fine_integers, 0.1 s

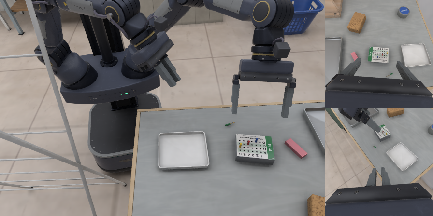R 509 238 972, 40 45 -80, 75 -66 0, 13. L 653 422 954, 54 -19 -82, -33 -94 0, 105. Camera 1007 160 1417, -67 5 -74, 17 98 -8
50903,23815,97225,-25143,-11302,-8447,1274,65257,42187,95447,28617,-4800,8990,10538

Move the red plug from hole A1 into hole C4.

50916,23812,97222,-25144,-11302,-8448,1274,64976,42284,96014,28606,-4841,8986,10538
